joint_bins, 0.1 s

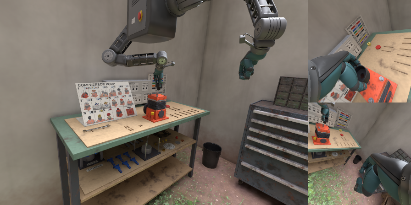R joints 116 -3 133 133 101 80 6, 295 -379 382, 0 1 -100, 65 76 0, 7, tips 17 31 106, 18 62 107, 7 44 74, -10 40 66. L joints -41 12 -34 140 -52 -106 99, 188 205 282, 2 0 -100, -26 -97 0, 49, tips 15 -15 124, 23 -79 125, 6 -78 125, -10 -42 56. Torso joints 698. Base. Camera -383 -803 425, 46 86 -24, 89 -46 6

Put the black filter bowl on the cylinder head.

128 128 128 128 128 128 128 16 128 128 128 128 128 128 128 128 128 128 128 128 127 129 128 128 128 128 129 91 128 128 128 128 128 128 128 128 128 128 128 128 128 128 128 128
